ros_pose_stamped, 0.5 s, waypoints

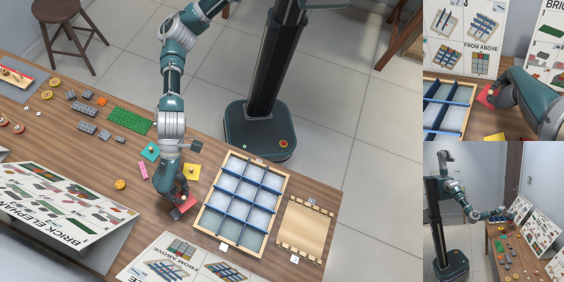R 572 -445 86, 32 37 -87, 75 -66 -1, 3, tips 15 33 124, 16 57 125, 7 45 63, -10 42 56, -22 42 51. Base. Camera 816 -410 901, -46 7 -89, 9 100 3
pose: {position: {x: 0.5722, y: -0.4450, z: 0.0856}, orientation: {x: -0.882, y: -0.396, z: -0.229, w: 0.109}}
gripper: {position: 0.0031}
thumb: {thumb_x: 0.0152, thumb_y: 0.0329, thumb_z: 0.1245}
index: {index_x: 0.0159, index_y: 0.0570, index_z: 0.1255}
middle: {middle_x: 0.0066, middle_y: 0.0450, middle_z: 0.0628}
ring: {ring_x: -0.0104, ring_y: 0.0420, ring_z: 0.0561}
little: {little_x: -0.0218, little_y: 0.0419, little_z: 0.0508}
base: {forward: 0.0000, left: 0.0000, turn_left: 0.000}

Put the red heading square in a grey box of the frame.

pose: {position: {x: 0.6449, y: -0.3387, z: 0.0884}, orientation: {x: -0.797, y: -0.548, z: -0.205, w: 0.151}}
gripper: {position: 0.0000}
thumb: {thumb_x: 0.0161, thumb_y: 0.0414, thumb_z: 0.1219}
index: {index_x: 0.0169, index_y: 0.0490, index_z: 0.1235}
middle: {middle_x: 0.0066, middle_y: 0.0450, middle_z: 0.0626}
ring: {ring_x: -0.0106, ring_y: 0.0422, ring_z: 0.0560}
little: {little_x: -0.0210, little_y: 0.0410, little_z: 0.0513}
base: {forward: 0.0000, left: -0.0007, turn_left: 0.000}
